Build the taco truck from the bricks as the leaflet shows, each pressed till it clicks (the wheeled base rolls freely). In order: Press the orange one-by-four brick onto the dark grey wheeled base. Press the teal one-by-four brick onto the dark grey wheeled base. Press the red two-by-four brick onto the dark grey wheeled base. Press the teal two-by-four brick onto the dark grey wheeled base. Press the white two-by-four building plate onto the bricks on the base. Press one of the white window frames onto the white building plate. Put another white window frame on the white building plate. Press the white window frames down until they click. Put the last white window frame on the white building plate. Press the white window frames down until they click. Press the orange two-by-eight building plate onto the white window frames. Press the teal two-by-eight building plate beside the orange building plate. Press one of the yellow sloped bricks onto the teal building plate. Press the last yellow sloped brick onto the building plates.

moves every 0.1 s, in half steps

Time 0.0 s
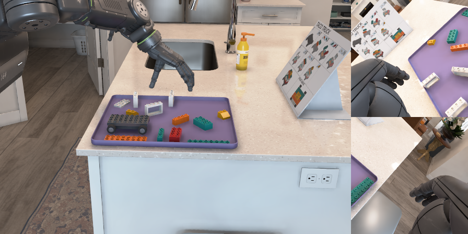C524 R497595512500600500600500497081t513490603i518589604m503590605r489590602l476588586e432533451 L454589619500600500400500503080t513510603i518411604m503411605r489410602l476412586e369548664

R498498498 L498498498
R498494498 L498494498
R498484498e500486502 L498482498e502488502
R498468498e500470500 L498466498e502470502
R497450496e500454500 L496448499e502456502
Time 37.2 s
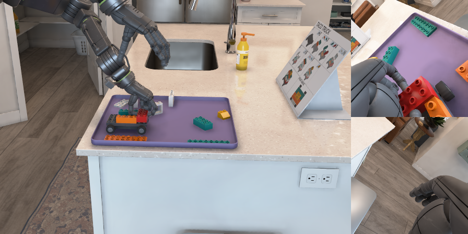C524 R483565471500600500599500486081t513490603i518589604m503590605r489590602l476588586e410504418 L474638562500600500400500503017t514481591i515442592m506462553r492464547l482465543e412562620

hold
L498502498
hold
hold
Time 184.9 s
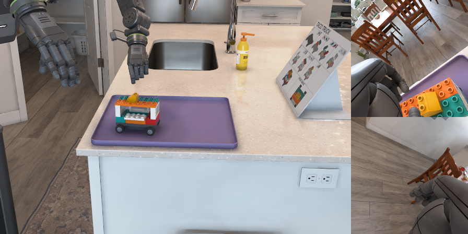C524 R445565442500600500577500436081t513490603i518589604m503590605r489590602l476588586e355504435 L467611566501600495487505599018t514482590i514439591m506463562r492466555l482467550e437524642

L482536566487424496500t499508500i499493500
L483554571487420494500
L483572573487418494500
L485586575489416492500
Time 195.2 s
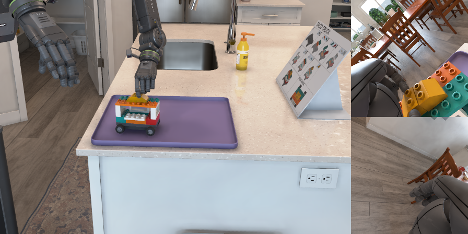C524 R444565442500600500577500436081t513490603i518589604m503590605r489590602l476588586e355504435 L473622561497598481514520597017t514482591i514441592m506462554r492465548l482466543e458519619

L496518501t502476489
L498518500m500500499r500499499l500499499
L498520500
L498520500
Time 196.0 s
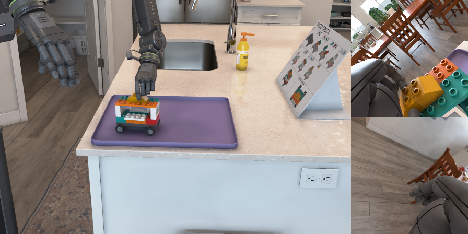C524 R444565442500600500577500436081t513490603i518589604m503590605r489590602l476588586e356504435 L473624561497598481514519597017t514481589i514440591m506462553r492464547l482465543e458521619

hold
hold
hold
hold
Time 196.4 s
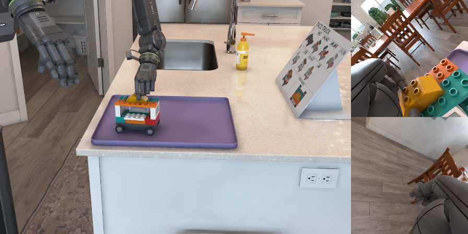C524 R444565443500600500577500436081t513490603i518589604m503590605r489590602l476588586e355504435 L473624561497598481514519597017t514481589i514440591m506462553r492464547l482465543e458521618

hold
hold
hold
hold
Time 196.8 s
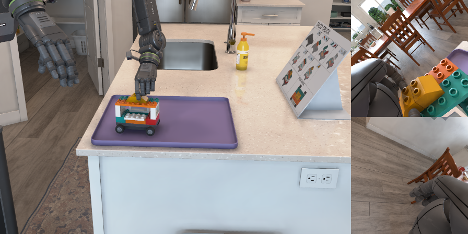C524 R444565443500600500577500436081t513490603i518589604m503590605r489590602l476588586e356504435 L473624561497598481514519597017t514481589i514441591m506462553r492464547l482465543e458521618

hold
hold
hold
hold
hold
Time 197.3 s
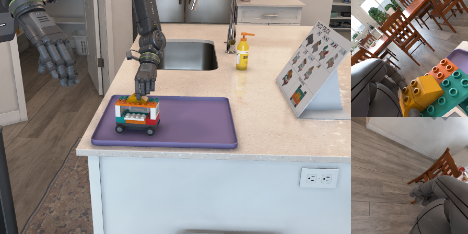C524 R444565443500600500577500436081t513490603i518589604m503590605r489590602l476588586e355504435 L473624561497598481514519597017t514481589i514441591m506462553r492464547l482465543e458521618

L496504499t501486496i503516494
L496498499t500498500i500503500
Lt500501500i500499500
Lt500502499
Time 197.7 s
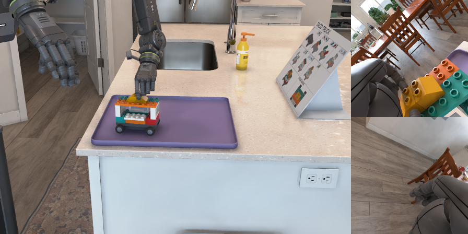C524 R445565442500600500577500436081t513490603i518589604m503590605r489590602l476588586e355504435 L473624561497598481514519597018t514482590i514440592m506462553r492464547l482465543e458520619

L496500501t500502500i500498500
L496496501t500503500i500498500
L496488501t499503500
L497480505
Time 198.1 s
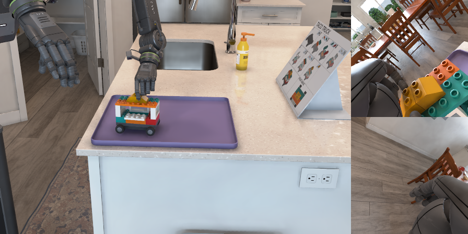C524 R445565442500600500577500436081t513490603i518589604m503590605r489590602l476588586e355504434 L473624561497598481514519597021t514484590i514438592m506462553r492464547l482465543e458520619

L493470519t500500501i500499500m500501503r500502502l500501503
L489460536t500503501i499495500m500501506r500502503
L482448557t500508504i499490504m500502506r500502505l501502505
L481438576t499511507i499489506m500500505l500501503
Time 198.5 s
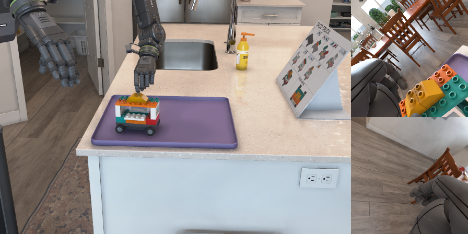C524 R445565442500600500577500436081t513490603i518589604m503590605r489590602l476588586e355504434 L472618565497598481514520597027t513488591i513433593m506464558r492466550l482466546e455514620

L477430586i499492506m500500504l500500502e463418498
L477428590i500496503r500500502l500500501
L478432584t500502501l500500501
L481440574r500500502l500500501
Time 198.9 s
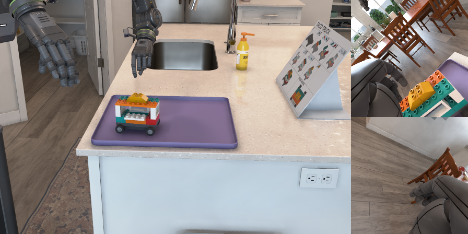C524 R444565442500600500577500436081t513490603i518589604m503590605r489590602l476588586e355504434 L469607579498598480514520597040t512496597i513425598m506464562r492466553l482467548e449501620

L486458551l500500501
Lr500500502
Ll501501501
hold
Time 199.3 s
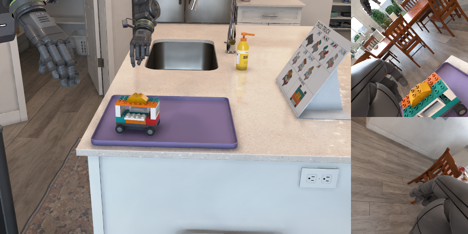C524 R444565442500600500577500436081t513490603i518589604m503590605r489590602l476588586e355504435 L468602585497598481514520597040t513497597i513425598m506464562r492466555l482467549e446496619

hold
hold
hold
hold
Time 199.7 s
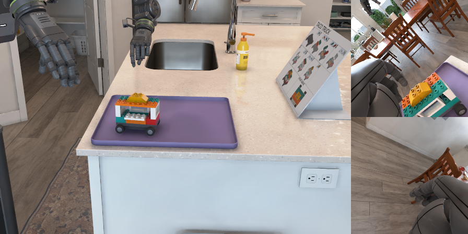C524 R445565442500600500577500436081t513490603i518589604m503590605r489590602l476588586e355504435 L468602585497598481514520597040t513497597i513425598m506464562r492466555l482467550e446496619

L496500501
hold
L496500501
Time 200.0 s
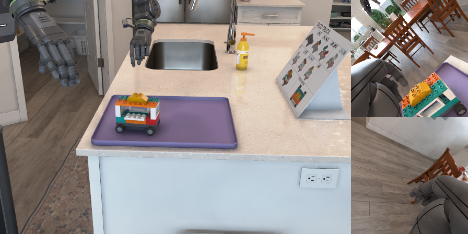C524 R445565442500600500577500436081t513490603i518589604m503590605r489590602l476588586e355504435 L468602585497598481514520597040t513497597i513425598m506464562r492466555l482467550e446496619

hold
hold
hold
hold
hold
L496498501
done
